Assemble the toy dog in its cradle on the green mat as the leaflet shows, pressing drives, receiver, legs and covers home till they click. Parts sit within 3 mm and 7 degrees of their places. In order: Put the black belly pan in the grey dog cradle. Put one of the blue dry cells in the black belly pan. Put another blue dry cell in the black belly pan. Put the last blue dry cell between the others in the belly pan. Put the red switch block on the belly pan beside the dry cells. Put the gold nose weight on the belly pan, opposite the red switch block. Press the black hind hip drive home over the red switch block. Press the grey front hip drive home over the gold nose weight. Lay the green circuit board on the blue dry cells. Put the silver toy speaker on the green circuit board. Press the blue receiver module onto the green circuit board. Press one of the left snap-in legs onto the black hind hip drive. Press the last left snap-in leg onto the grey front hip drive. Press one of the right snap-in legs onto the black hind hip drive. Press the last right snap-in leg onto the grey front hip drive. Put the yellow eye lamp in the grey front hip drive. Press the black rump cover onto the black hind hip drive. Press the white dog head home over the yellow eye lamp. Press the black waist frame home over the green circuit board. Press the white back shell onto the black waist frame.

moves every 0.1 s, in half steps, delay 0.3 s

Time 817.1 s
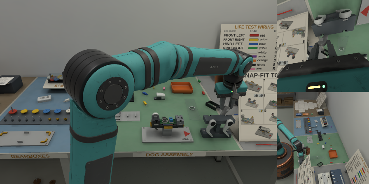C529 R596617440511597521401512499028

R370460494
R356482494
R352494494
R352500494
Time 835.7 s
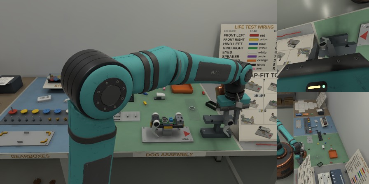C529 R596630423512599500401512496028

R488372498
R452392496
R408426497
R372462495
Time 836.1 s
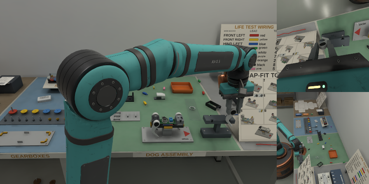C529 R596612423512599500401512496028

R354484495
R350496494
R350500494
R354510494
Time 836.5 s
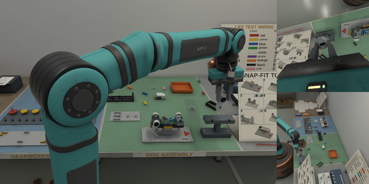C529 R576603423513599500401513496028

R366528495
R408562497
R454592498
R488600500
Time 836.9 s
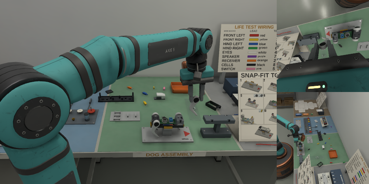C529 R551604422513599500401513496028

R498586498
R498560498
R498538498
R498520498
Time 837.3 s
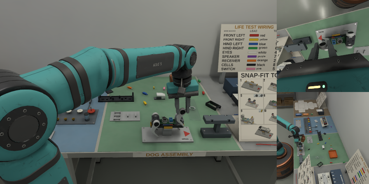C529 R545621422512599500401512496028

hold
hold
hold
R500498500500502500500
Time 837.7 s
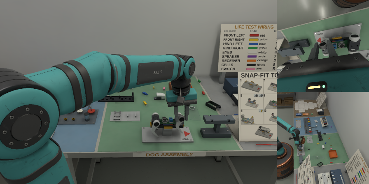C529 R545626421512599500401512496028

hold
hold
hold
R498502498502500500490
R498508498
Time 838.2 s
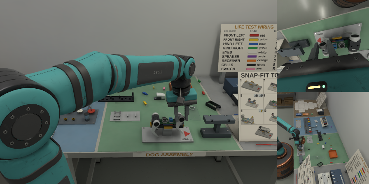C529 R545626422512599500401512497028

R498512498
R498512498
R498510498
R498510498
R498512498
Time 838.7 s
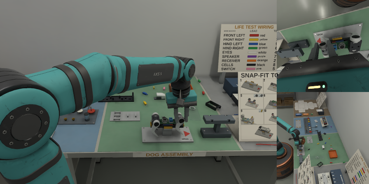C529 R545629422512599501401512497028

R498514500
R498514500
R498514500
R498512498
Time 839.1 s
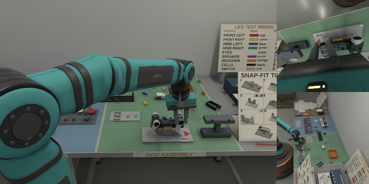C529 R545631421512599501401512497028

R498516498
R500516498
hold
R498506500
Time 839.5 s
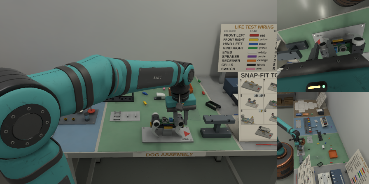C529 R545632421512599502401512498028

R498498500
R498496500500500500500
hold
hold
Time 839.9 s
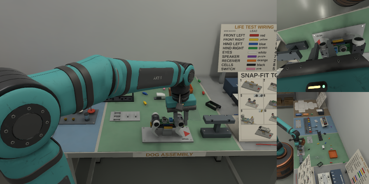C529 R545632422512599501401512497028

R498498498502500500510
R498498498500500500509
hold
hold
hold
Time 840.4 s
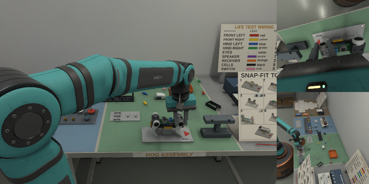C529 R545632422512599501401512497038

hold
R500482498
R498466502
R495444520502504500500
R491434544500508500500
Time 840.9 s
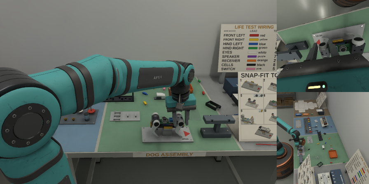C529 R545632422512599501401512497037

R486448582500520502500
R480472610500532502500
R475492627500542504500
R475498629500548504500
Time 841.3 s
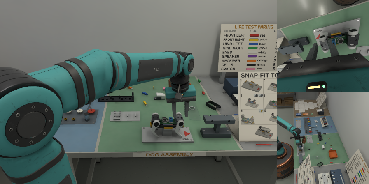C529 R544621429512599500401512503037

R475498627503550504500
R475500623503554503500
R475498619503556503500
R478498618502556506500
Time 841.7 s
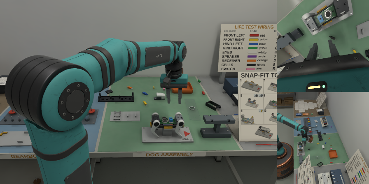C529 R540621452509600497405510531037

R479498618505556504500
R478500617505558504500
R476498615505558503500
R476498617504558504500
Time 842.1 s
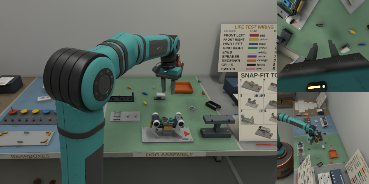C529 R536621474506600496422507562037

R477498618503558503500
R478500620503556502500
R478500624505554503500
R477504627505552503500
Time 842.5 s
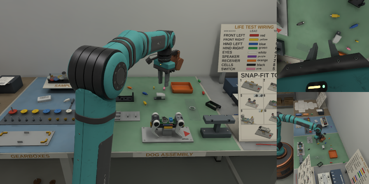C529 R532621495502600497449504586037

R475518628504548501500
R476536626504542501500
R478560616504532501500
R482580601504524501500
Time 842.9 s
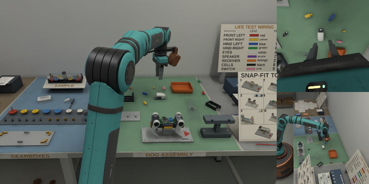C529 R528622519500600498480502598037

R488588571
R492584544
R495564518
R498544504
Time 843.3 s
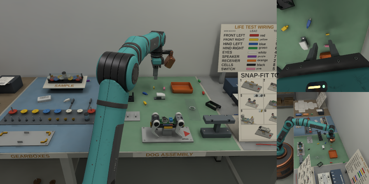C529 R525635538500600500497500600037

R500522500
R500508500
hold
hold
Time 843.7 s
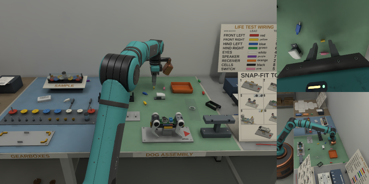C529 R524645540500600500497500600037

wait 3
R500502496500502500494
R500510496500504500500
R502518496500504500500
R500524498500504500500
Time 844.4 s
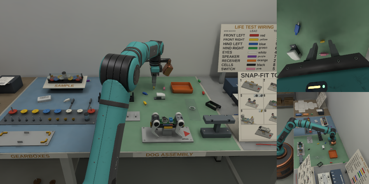C529 R524645540500600500497500600035

R500522498
R500516498
R500508498
hold
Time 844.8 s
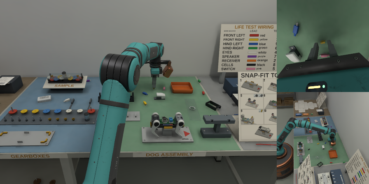C529 R524649540500600500500500600031

hold
hold
hold
hold
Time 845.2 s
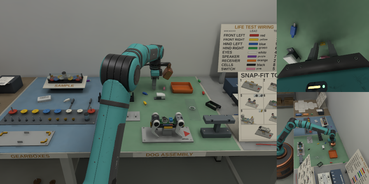C529 R525651540500600500500500600031

hold
R500496498500500500482
hold
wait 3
R498498498500500500496
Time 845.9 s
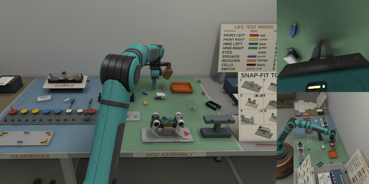C529 R525651540500600500500500600016

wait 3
R500482500
R500466498
R500436492
R502410482
R508390456
R514386428
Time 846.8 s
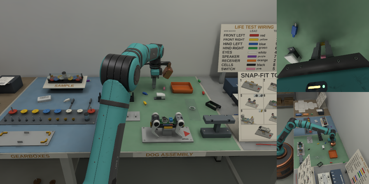C529 R525648540500600500500500600016

R520398398
R524418376
R526446362
R528466354
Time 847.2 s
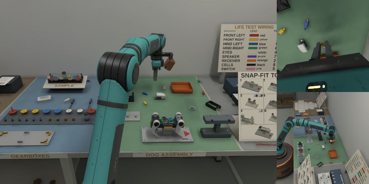C529 R526629531500600500500500600016

R528484350
R530492348498498498500
R530496348
R529498348
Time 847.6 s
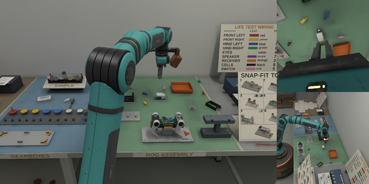C529 R531620506499600501500499600016

R529498348500498500500
R529498346
R530498346
R528498348
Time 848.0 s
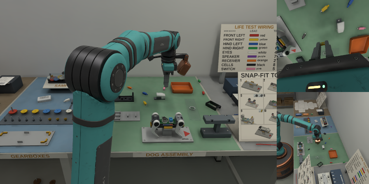C529 R537620479500600500499500600016

R528498356
R526498364
R522504384498498500500
R518510408
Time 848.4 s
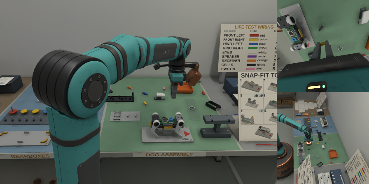C529 R542620452499600501498499600016

R511518442
R505522470
R502516488
hold
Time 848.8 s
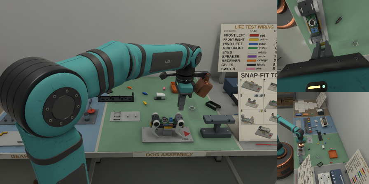C529 R546621432499600501498499600016

hold
hold
hold
hold
